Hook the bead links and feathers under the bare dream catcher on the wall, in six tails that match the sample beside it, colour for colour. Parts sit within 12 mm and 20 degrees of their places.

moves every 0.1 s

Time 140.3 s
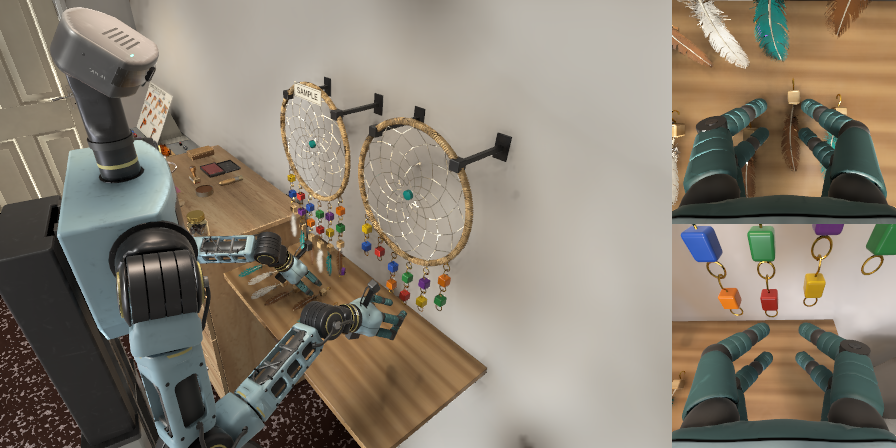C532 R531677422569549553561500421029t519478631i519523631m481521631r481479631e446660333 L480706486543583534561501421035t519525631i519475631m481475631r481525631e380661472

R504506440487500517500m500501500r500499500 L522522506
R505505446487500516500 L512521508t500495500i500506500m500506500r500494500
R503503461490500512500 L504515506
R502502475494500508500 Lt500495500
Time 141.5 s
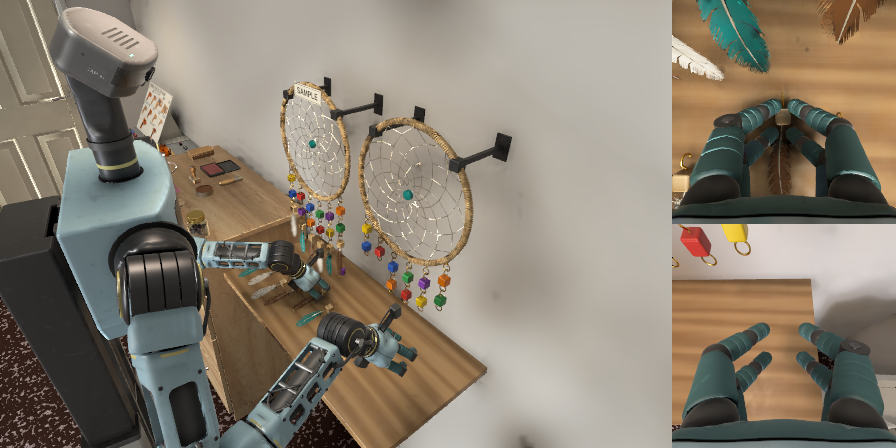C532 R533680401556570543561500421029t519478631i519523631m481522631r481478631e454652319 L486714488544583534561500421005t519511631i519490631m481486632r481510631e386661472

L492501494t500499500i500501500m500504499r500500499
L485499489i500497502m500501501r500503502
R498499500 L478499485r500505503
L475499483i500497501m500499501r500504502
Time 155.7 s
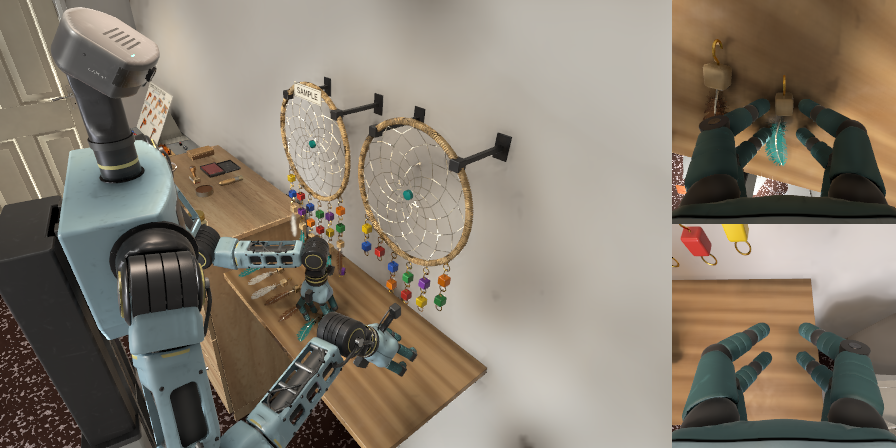C532 R533680401556570543561500421029t519478631i519523631m481522631r481478631e454652319 L485716463499600500588501453029t519523631i519478631m481478631r481522631e409659467

hold
Lt500495500i500505500m500505500r500495500
hold
Lt500495500i500505500r500495500
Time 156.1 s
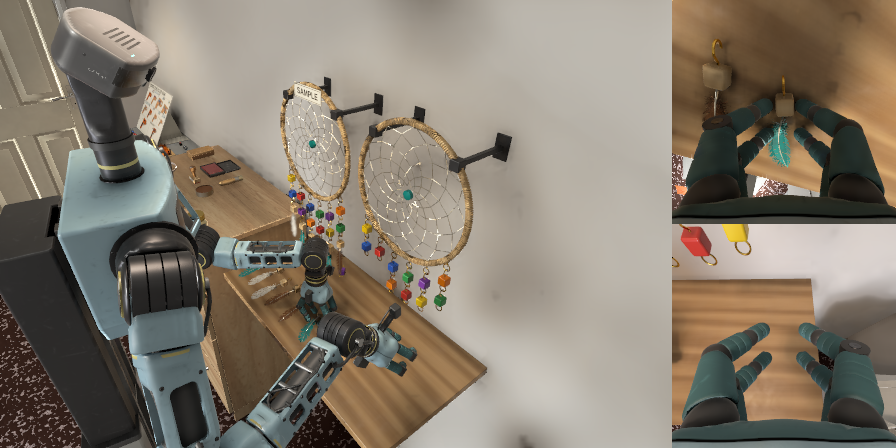C532 R533680401556570543561500421029t519478631i519523631m481522631r481478631e454652319 L485716463500600500588500453021t519519631i519481631m481481631r481519631e409659467

Lt500495500i500505500m500505500r500495500
Lt500496498i500506498m500506498r500494498
Lt500488495i500518492m500518493r500482492
Lt500481491i500529485m500528486r500472485
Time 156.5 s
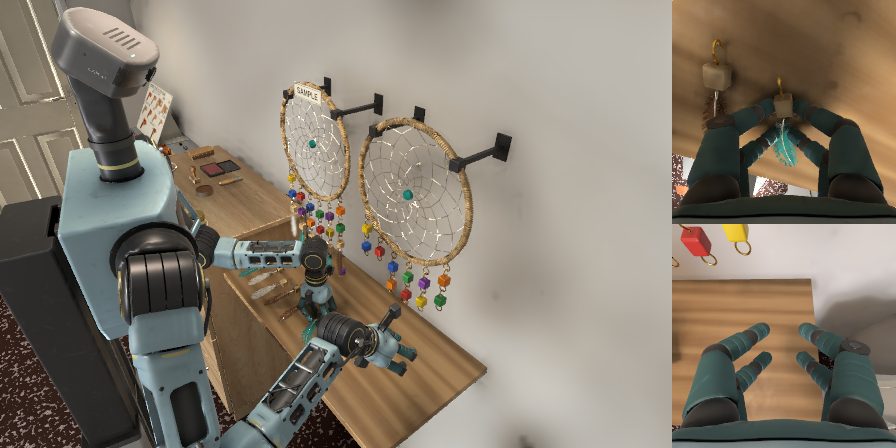C532 R533680401556570543561500421029t519478631i519523631m481522631r481478631e454652319 L485716463500600500588500453013t519515630i519485630m481491628r481508628e409659467

Lm500523488r500476487
Lm500516492r500484492
Lt500484493i500524488m500515493r500486493
Lt500485494m500513494r500487494
Li500522489m500512494r500488494
Lt500486495m500511495r500489495
Li500521490r500490495
Lt500487495i500520491m500510496r500490496
L499495500t500488495i500519491m500508497r500492496
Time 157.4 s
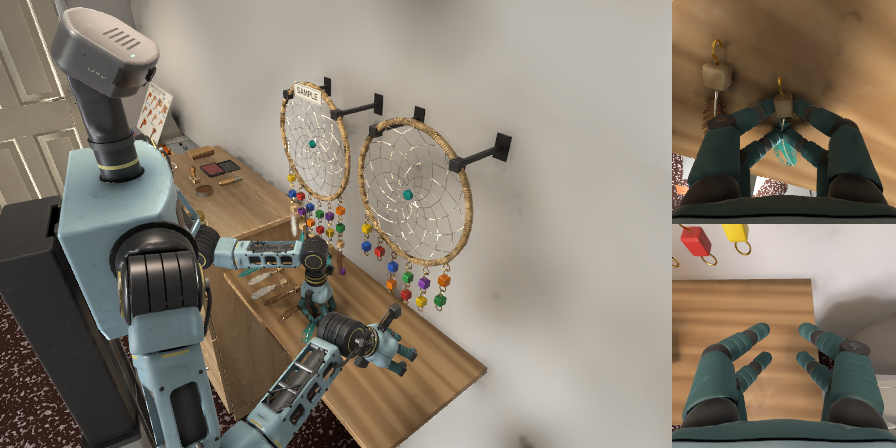C532 R533680401556570543561500421029t519478631i519523631m481522631r481478631e454652319 L485716463499600500588500453012t519514630i519486630m481492628r481507628e409659467

L498487499500503500500t500489495i500518492m500507497r500493497
L496483496500513500500t500490496i500517493m500506498r500494498
L492486491500529499500i500516493m500505498r500495498e497499514
L491495489500536499500
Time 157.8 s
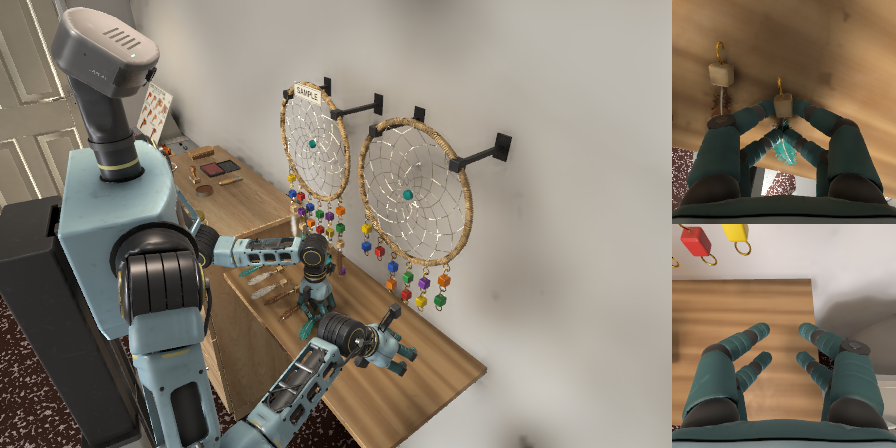C532 R533680401556570543561500421029t519478631i519523631m481522631r481478631e454652319 L484712462500600500582500443013t519515630i519485631m481491628r481507628e408659469

L492505491500532499500r500496498
L494510495500521500500m500504498
L497512498
L498509500
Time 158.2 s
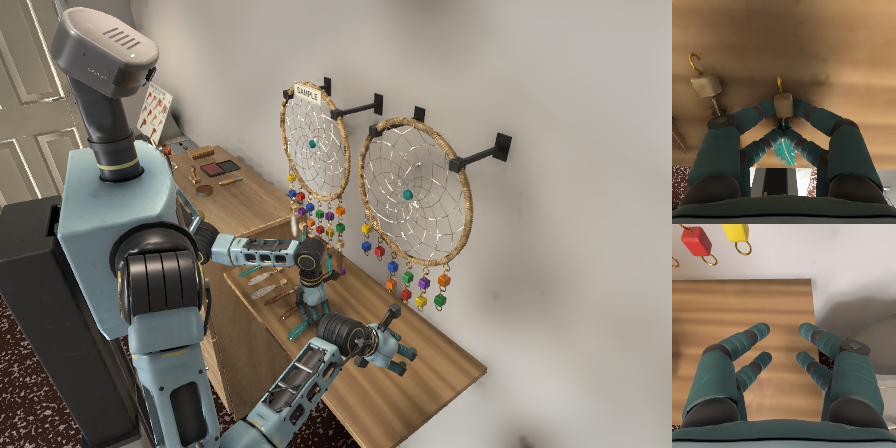C532 R533680401556570543561500421029t519478631i519523631m481522631r481478631e454652319 L482714459500600500562500421013t519514630i519485631m481491628r481507628e407659472

L499506500
Li500517492m500504499
hold
hold
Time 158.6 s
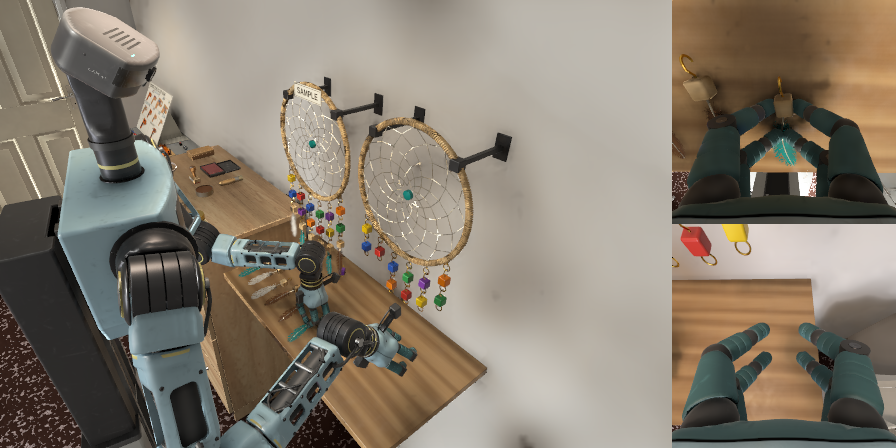C532 R533680401556570543561500421029t519478631i519523631m481522631r481478631e454652319 L482716459500600500561500421013t519514630i519485631m481491628r481507628e407659472

L499499501t500492497i500514494m500503499r500497499
Lt500497499i500505498m500501499r500499499
Lt500501500i500499500m500499500r500501500
Lt500503500i500497500m500496500r500503500
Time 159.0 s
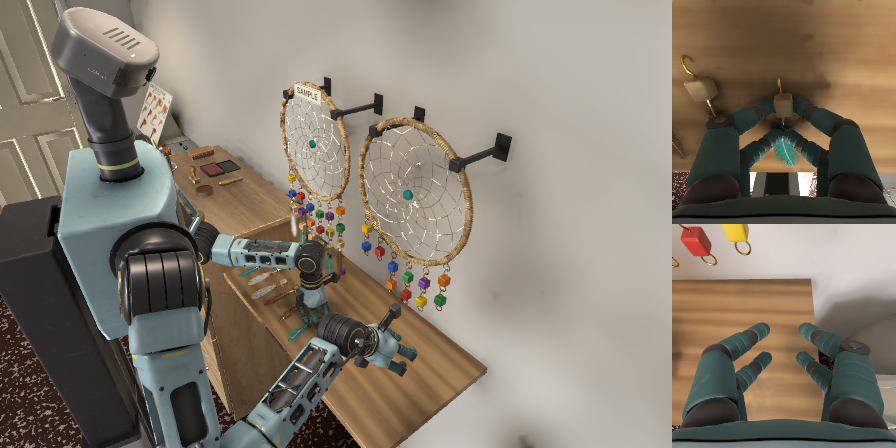C532 R533680401556570543561500421029t519478631i519523631m481522631r481478631e454652319 L482716459500600500562500421016t519516630i519484631m481491628r481507628e407659472

Lt500505500i500495500m500494501r500505501
L499499500t500502500i500498500r500506501
L499497500t500507500i500493500m500490501r500512502
L499493500500501500500m500490501r500512502
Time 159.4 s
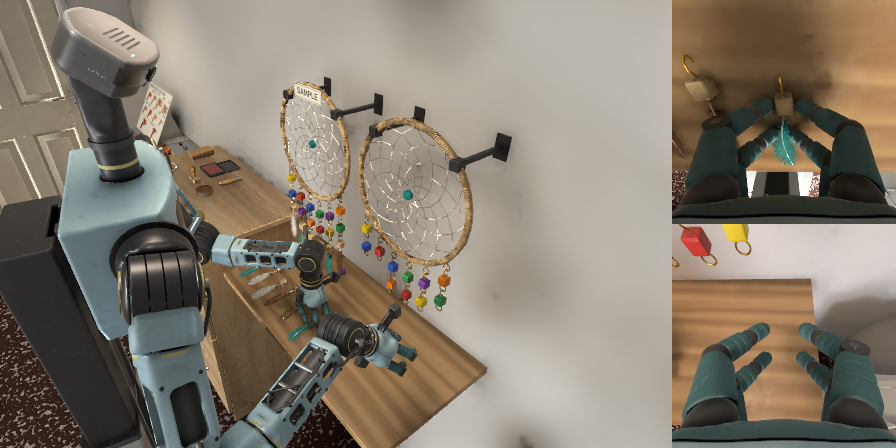C532 R533680401556570543561500421029t519478631i519523631m481522631r481478631e454652319 L482715459500600500562500421026t519521630i519479631m481483629r481516629e407659472

L499485501t500505501m500491502r500511502
L500478502498500502500i500497500
L502474506496500505500m500496501r500504501
L505474509494500508500
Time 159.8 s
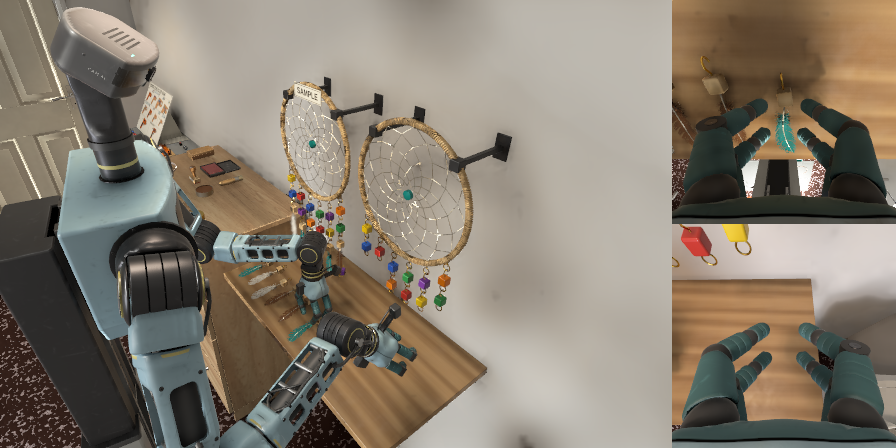C532 R533680401556570543561500421029t519478631i519523631m481522631r481478631e454652319 L483710460498600499561500421033t519525631i519475631m481476631r481524631e408658473

L505480509494500509500
L505487507494500507500r500501500
L503494504496500505500
hold
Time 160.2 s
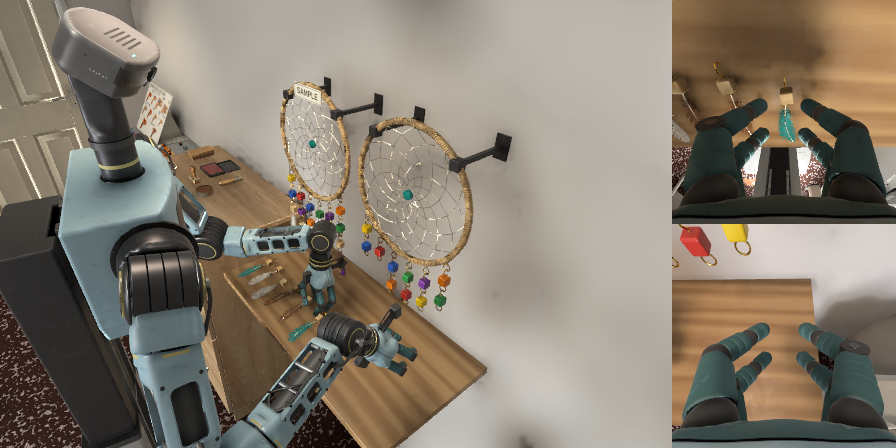C532 R534680401556570543561500421029t519478631i519523631m481522631r481478631e454652319 L484704462489599492561500421033t519525631i519475631m481475631r481525631e414656473

L499499501
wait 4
L499500501
hold
hold
L498504500500491500500
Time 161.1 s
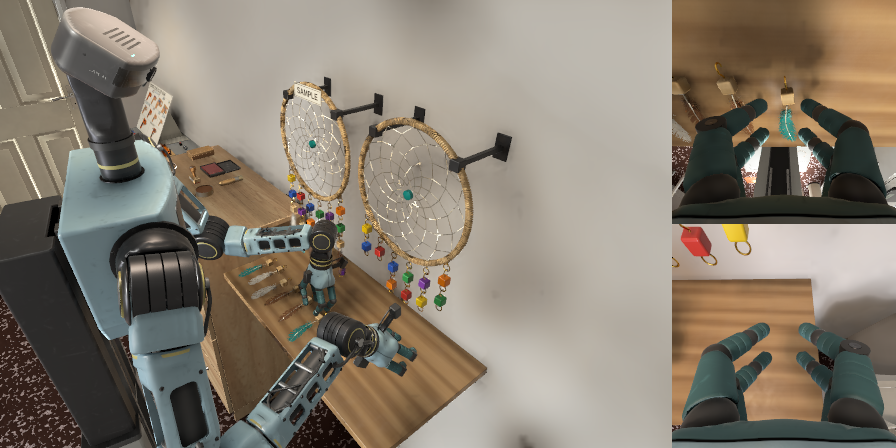C532 R533680401556570543561500421029t519478631i519523631m481522631r481478631e454652319 L484704463489599491561500421033t519525631i519475631m481475631r481525631e414656473

L498507501501483500500
L499508508504484503500
L501506516507490506500
L504507519507496507500
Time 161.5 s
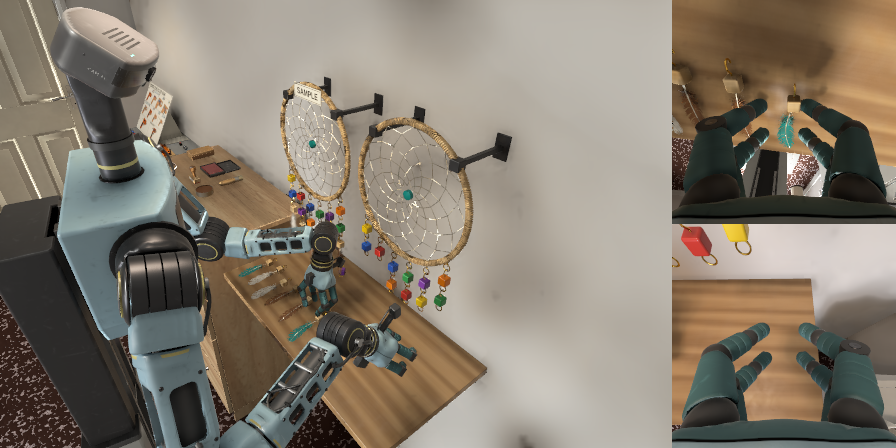C532 R533680401556570543561500421029t519478631i519523631m481522631r481478631e454652319 L485707466486599494573506432033t519525631i519475631m481475631r481525631e415656472

L506510516506499506500
L505512510
L502511504
L500510501501500500500
